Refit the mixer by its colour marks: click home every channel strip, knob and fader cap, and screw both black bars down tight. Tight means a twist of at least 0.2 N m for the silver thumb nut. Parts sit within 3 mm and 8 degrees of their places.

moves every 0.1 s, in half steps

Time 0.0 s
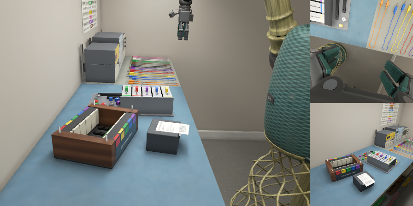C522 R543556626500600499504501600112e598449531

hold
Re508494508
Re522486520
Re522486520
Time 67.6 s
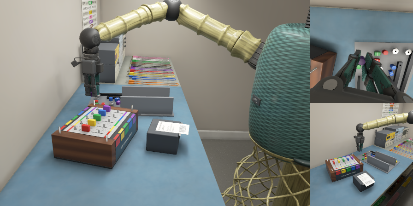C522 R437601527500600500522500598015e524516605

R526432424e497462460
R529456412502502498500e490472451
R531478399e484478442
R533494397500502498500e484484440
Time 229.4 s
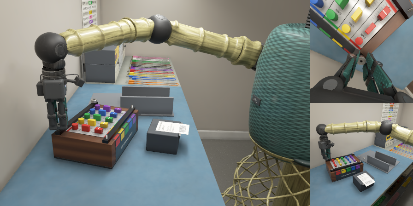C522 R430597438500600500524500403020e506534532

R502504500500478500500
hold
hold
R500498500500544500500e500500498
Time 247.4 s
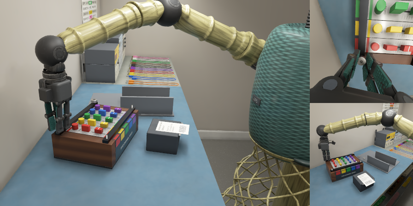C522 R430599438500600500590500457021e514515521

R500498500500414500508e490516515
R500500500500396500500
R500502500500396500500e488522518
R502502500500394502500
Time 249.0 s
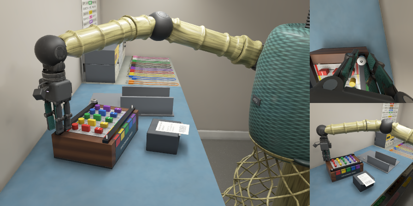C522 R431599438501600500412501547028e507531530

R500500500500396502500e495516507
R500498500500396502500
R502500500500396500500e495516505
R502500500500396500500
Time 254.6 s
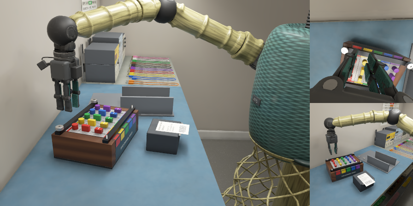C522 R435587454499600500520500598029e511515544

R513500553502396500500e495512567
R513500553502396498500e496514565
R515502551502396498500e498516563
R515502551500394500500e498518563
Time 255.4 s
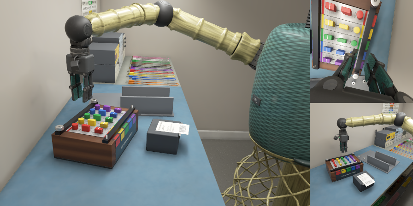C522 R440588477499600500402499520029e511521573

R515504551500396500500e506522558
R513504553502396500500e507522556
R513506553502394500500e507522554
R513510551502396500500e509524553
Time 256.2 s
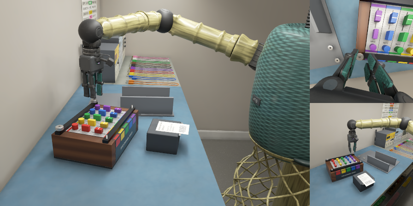C522 R445593497500600500461500408029e514531595

R503508508502482500500e501506506
R500500500500496500500
R500500498
hold
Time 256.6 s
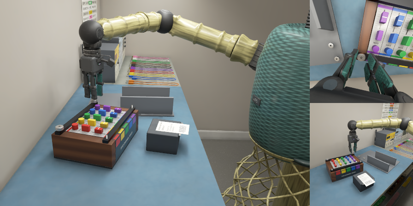C522 R445593497500600500465500406029e514532596

R502506500
R502516498
R500524498
R500526500
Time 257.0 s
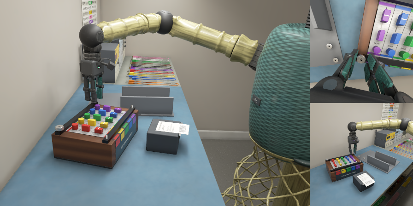C522 R445597497500600500465500406029e514533596

R502520500
hold
hold
hold
R500500500
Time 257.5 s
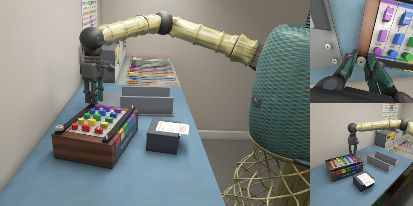C522 R445599497500600500465500406029e514534596

R500500500500506500471
R500500498500542500500e500498498
R500498498500580500500
R500500498500598500500e501486496
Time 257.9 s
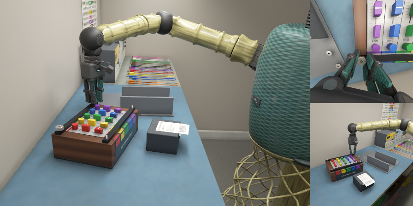C522 R445599497500600500439500421021e514532596

R500500500500602500500
R500500500500604500500e504484497
R500500500500606500500
R500500500500606500500e503482494
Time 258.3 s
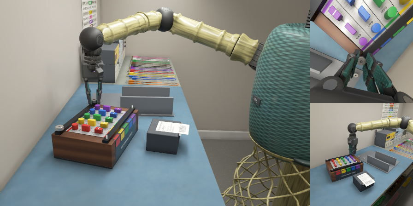C522 R445599497500600500401500486020e515528595

R502500500500608500500
R502500500498608500500e503482496
R502498500498606500500
R502498500498608500500e505478495
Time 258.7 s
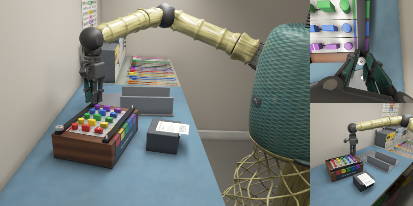C522 R445599497500600500421500561020e516524593

R502498500500608500500e505480493
R502498500500608498500
R502498500500608498500e505476489
R502498500498610500500
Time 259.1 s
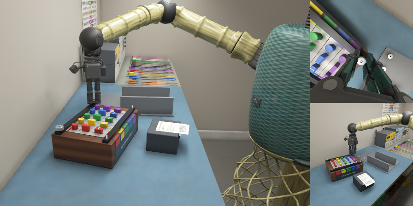C522 R445599497500600500488500599020e517519591

R502498500498608500500e507474489
R502498500498608498500
R502498500500608498500e506474487
R502498500500610500500
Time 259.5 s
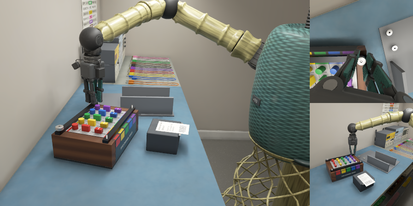C522 R445599497500600500554500584020e518513589

R502498500500608500500e508470485
R502498500500574500500
R502498500500534500500
hold
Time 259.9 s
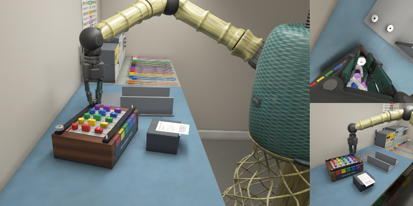C522 R445599497500600500592500538020e519509586

hold
R502498500500504500510
R502498500500502500508
R502498500500502500500
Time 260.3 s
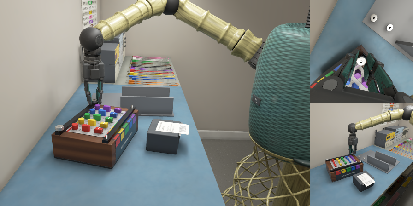C522 R445599497500600500593500537028e520509586

hold
R500498498
R498476500500498500500
R497448504500494500500
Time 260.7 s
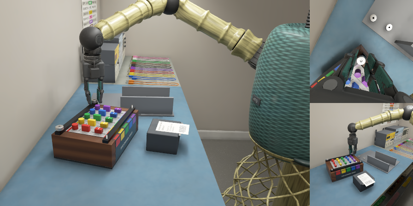C522 R445598497500600500593500537028e520508586

R493452523500474500500e511496523
R486480546500452500500e505518540
R478506561500440500500e502530546
R476512564500436500500e502534546
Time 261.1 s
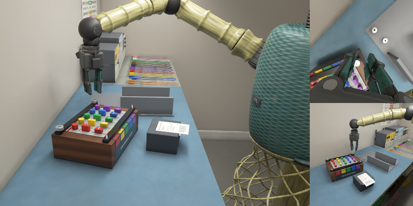C522 R443591504500600500582500558028e522509593

R481514559500434500500e503532542
R483520557502436500500e503532538
R479532559502436502500e501538538
R477548559500436502500e501544540
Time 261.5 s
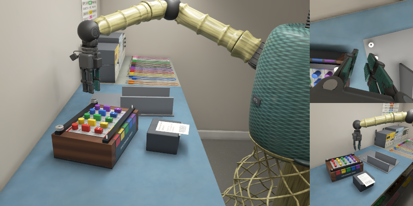C522 R438596519500600500540500592028e522517602

R481568555500442500500e496548531
R486584544500454500500e493550523
R491582525502470500500e492544513
R497564510502486502500e493532505
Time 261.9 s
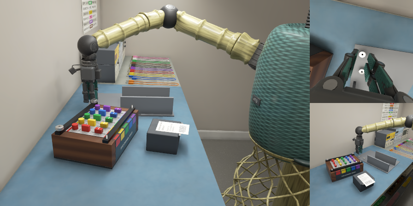C522 R434613528501600500506500600028e521527607

R500534502500496502500
R502512500
hold
hold
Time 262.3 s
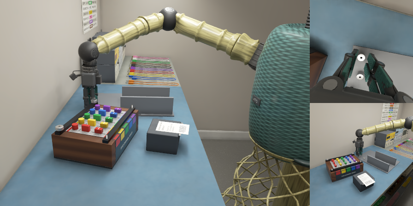C522 R435618529500600500504500600028e520530608

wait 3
R502498498
hold
R500498498
hold
hold
R502510500
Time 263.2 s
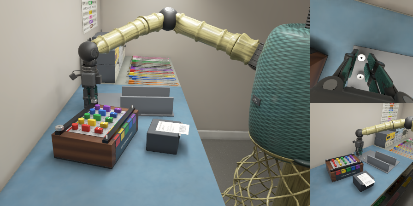C522 R434617528500600500504500600028e520529607

R502522500
R500528500
R500524498
R502512498
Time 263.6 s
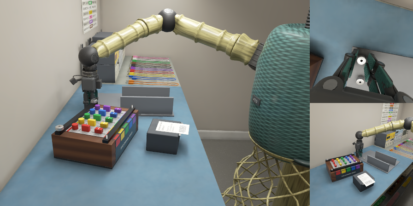C522 R435623528500600500504500600028e520531607

hold
R500498500
hold
hold
hold
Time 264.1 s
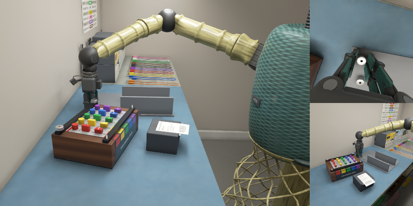C522 R435623529500600500504500600028e520531607

R502500498500500500472
hold
R500500500
hold
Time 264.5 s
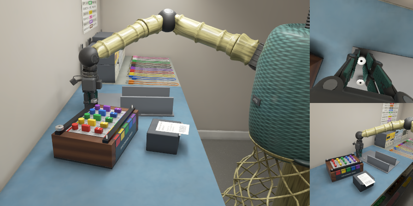C522 R435623528500600500504500600020e520531607

R502484500
R504456497500496500500e507484505
R507426493500486500500e511474507
R514408486500472500500e513466504
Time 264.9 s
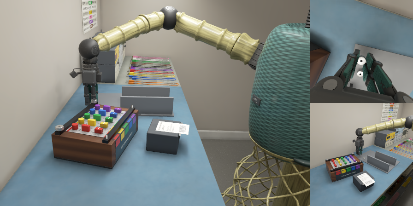C522 R436612528500600500497500600020e521528608

R523408479502456500500e515466504
R531424474502446500500e510474503
R533442472500442498500e508482503
R533458472500438498500e506486501
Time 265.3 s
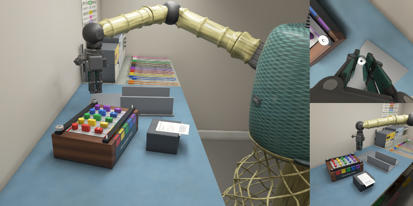C522 R442597522500600500458500591020e524522609

R531470474500438500500e504492501
R531474472500440500500e502496502
R533480474502440500500e500500502
R533484474500438500500e500502502
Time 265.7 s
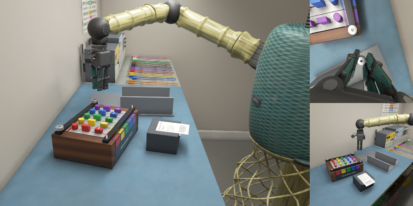C522 R448592517500600500425500567020e524521609

R533488474500440500500e500502500
R533490472500440498500e497502496
R533494472500438500500e498504498
R533496472500438500500e496506499
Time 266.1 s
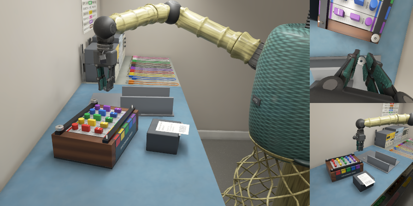C522 R456590511500600500402500521020e524521609

R533496474500440500500e496506499
R533498474500440500500e496506497
R533502472500440500500e496508497
R533500472500440498500e496508497
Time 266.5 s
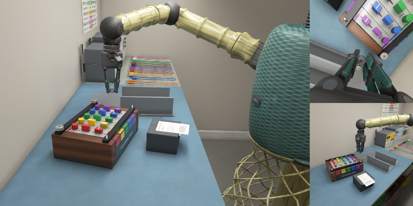C522 R463590505500600500403500476020e524523609

R533500474500440498500e493508493
R533500474500438500500e493508493
R531500474500440500500e493508493
R531502472500440500500e493508493
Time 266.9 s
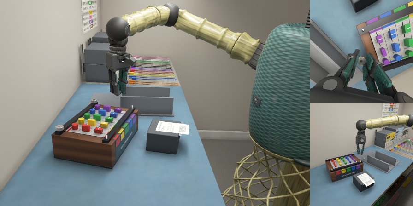C522 R470590500500600500424500435020e522524608

R533502472500438500500e493508491
R533502474500440500500e493510491
R533502474500440500500e493510491
R533504472500440500500e491510489
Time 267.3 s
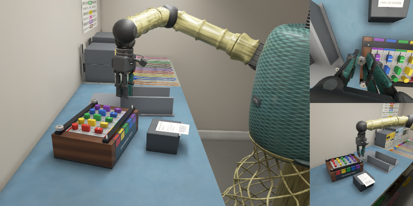C522 R477591494500600500461500408020e521526606

R533506474500440500500e491510489
R531508474500442500500e491512489
R527510478500450498500
R522514483500460498500
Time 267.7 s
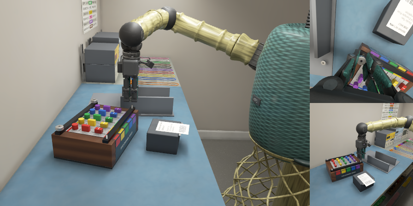C522 R483593489500600500500500400020e519528603

R513512488500476500500
R505506495500490500500
hold
hold
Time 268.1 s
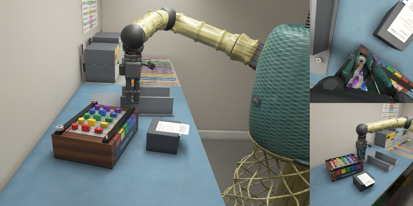C522 R484594488501600500508500400020e518529603

hold
R500502498500500502500
R500506498500498502500
R500508500500484500500
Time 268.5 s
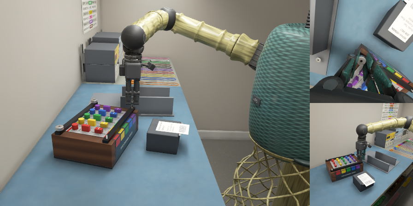C522 R484595488500600500508500400020e518529603

R500508500500470500500e496516503
R500506500500462500500e496518503
R502506500500460500500
R500506498500462502500
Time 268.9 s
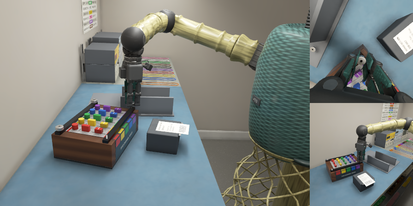C522 R484596488500600500534500406020e518532603

R500508498500462502500e496514501
R500508500500462500500
R500508500500464500500
R502504500500478500500
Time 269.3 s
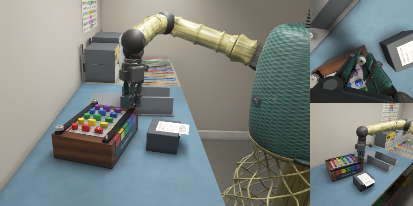C522 R484598488499600500558500419020e517534603

hold
hold
R502500498500542500500e500496498
R502500498500586500500
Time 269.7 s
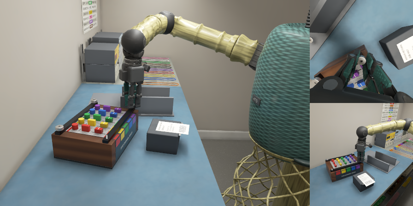C522 R484598488499600500543501410020e517534603

R500500500500604498500e504482497
R500500500500606498500
R502500500500604500500e504484497
R502500500500604500500
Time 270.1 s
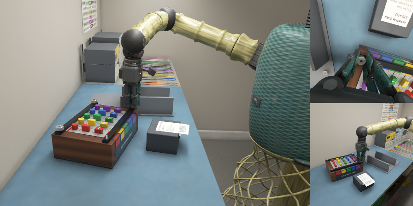C522 R484598488500600501467501406020e518529602

R502500500500604498500e506480497
R502500500500606500500e506480497
R502500500500606500500
R502500500498606498500e505476495
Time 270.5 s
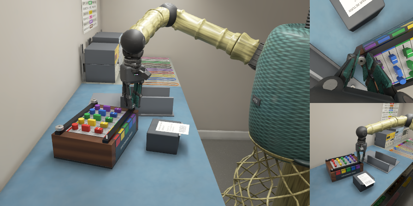C522 R484598488500600501410500457020e519524601

R502500500498606500500e506480497
R502500500500604500500
R502500500500604498500e507476493
R502500500500606498500e507476495
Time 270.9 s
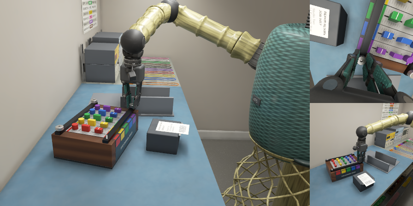C522 R484598488500600500406500533020e521519600

R502500500500606498500e507476493
R502500500500606498500
R502500500500604498500e509472493
R502500500498604498500e509474493
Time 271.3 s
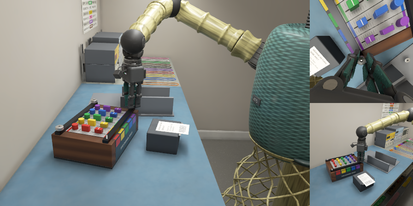C522 R484598488500600500448500586020e522512598

R502500500498604498500e509472491
R502500500498604498500e511470489
R500500498500606500500e513466488
R500500498500606500500
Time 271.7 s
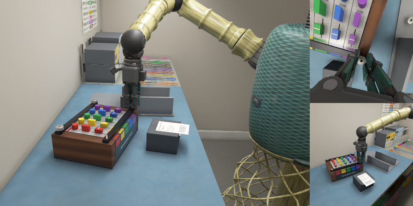C522 R484598488500600500534500594020e525505595

R500500500498604500500e514464484
R500500500500606500500e514464484
R500500500500608500500
R500500500498610500500e519456475
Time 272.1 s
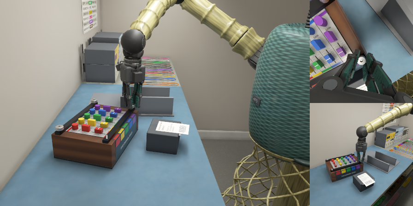C522 R484598488500600500591500542020e528496590

R500500498498604500500e517462476
R500500500500568500500
R500500500500526500500
hold
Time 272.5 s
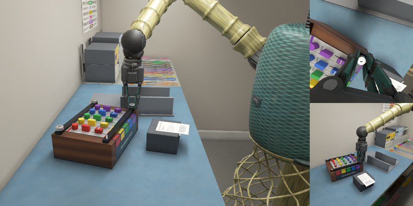C522 R484598488500600500600500502020e531490587

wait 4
R500502500
hold
hold
R500502500500454500510e490524517
R500502500500408500508e482544531
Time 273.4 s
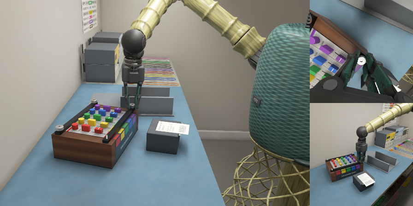C522 R484598488499600500599501514021e530492588

R500502500500390500500e480550531
R500500500500388500500e481546527
R502498498500390500500e483544522
R500500498500394500500e484542520
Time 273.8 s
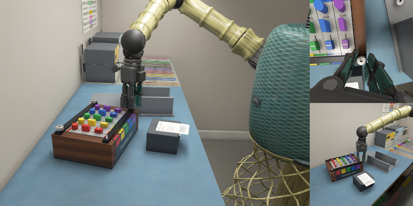C522 R484598488500600499548500588028e526502594

R500502500500394500500e486540518
R500500500500394502500e486538514
R502498498500394502500
R502500498500394500500e487534512
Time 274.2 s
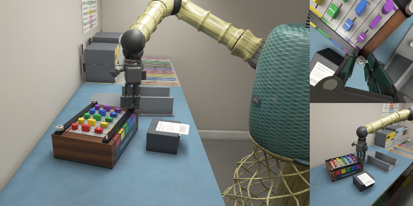C522 R484598488500600499472501596028e523509597

R500500498500394500500e487538510
R500502500502396500500e489534509
R500500500500396502500
R502500500500394502500e493528509
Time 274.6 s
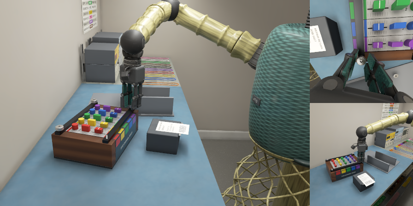C522 R484598488500600500412500547028e521516599

R500500500500394500500
R500500500500396500500e491530507
R500498498500394500500
R502500500500394502500e493528505
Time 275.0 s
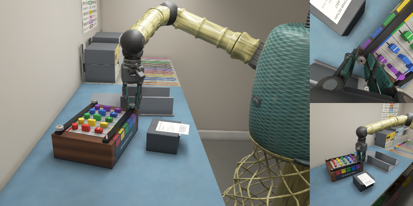C522 R484598488501600500402501480028e520522601

R500500498500394502500
R500502500502394500500e493528505
R500500500500394500500
R502500500500394500500e495526507
